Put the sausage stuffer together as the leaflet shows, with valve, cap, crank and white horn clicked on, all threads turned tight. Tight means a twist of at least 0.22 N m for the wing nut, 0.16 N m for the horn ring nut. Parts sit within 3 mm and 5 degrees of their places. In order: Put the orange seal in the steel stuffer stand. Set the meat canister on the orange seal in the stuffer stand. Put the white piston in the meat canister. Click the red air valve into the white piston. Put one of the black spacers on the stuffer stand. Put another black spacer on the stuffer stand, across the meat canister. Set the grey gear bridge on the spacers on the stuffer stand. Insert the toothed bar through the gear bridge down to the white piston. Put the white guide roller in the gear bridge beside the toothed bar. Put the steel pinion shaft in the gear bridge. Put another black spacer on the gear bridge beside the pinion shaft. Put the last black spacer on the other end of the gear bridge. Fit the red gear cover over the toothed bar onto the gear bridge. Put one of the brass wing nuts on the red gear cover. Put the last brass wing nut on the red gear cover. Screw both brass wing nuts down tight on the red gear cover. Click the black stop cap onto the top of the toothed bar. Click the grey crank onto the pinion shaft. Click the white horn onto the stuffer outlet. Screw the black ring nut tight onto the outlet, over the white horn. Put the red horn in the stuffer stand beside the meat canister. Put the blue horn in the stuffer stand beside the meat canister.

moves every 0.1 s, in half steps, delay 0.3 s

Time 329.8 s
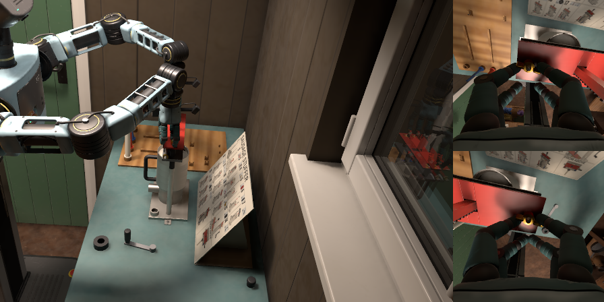C535 R477692528500600500525500403022t517482630i519519631m481507627r481493627e433653468 L474691574500600500518500402023t520520631i519481631m481482631r481518631e415641623

R501486493500440500500i500496499m500505502 L500488494500442500500t497491497e503486486
R501476493500448500500r500497501 L500476494500448500500i500505499
R499466496500468500500t500501500m500500501r500499501 L497464497500466500500
R497462497t500499500i500502501m500504501r500496501e496474507 L496460499
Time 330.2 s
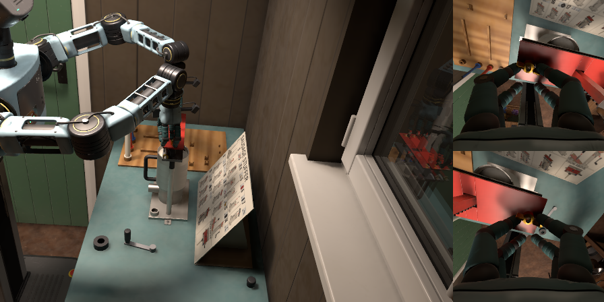C535 R477692528500600500537500407022t518482631i519519631m481513629r481487629e433653467 L475691573500600500530500405021t517519631i519481631m481482631r481518631e415641622

R497470497499494499500e496476507 L496468499t500497499
Lt501501501i500498501
Ri500501500 Lt502506502i500496501
R499500499 Lt502507502
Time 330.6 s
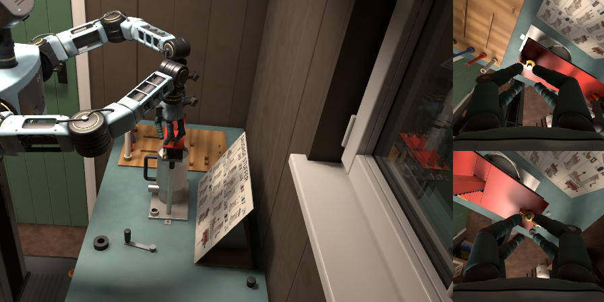C535 R477687527500600500558501418018t519483631i519516630m481515631r481485630e433651467 L475687573499600500551500414011t516513629i519485630m481482631r481518631e415638621

Lt502505501
hold
hold
hold
